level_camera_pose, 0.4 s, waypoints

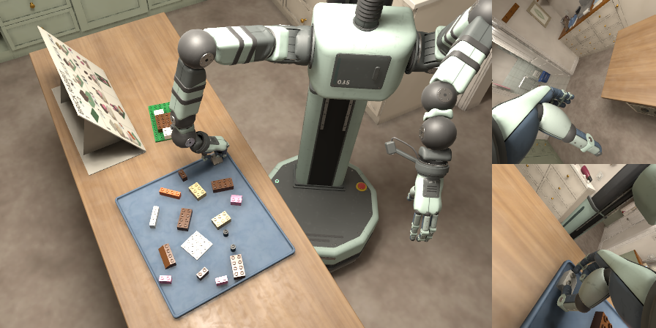R -91 1258 916, -1 100 1, 88 0 47, 16, tips 14 18 91, 14 58 92, 5 37 58, -8 34 52. L 372 954 530, 0 100 0, 8 0 100, 81, tips 13 10 103, 18 -89 104, 3 -89 105, -11 -90 102. Base. Camera 1280, 0 82 58, 100 0 0
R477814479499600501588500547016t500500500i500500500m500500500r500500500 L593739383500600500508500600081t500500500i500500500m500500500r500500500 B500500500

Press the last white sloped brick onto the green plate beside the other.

R477812479499600501588500548001t500506498i501493497m500500497r500500498 L593738383500600500508500600081
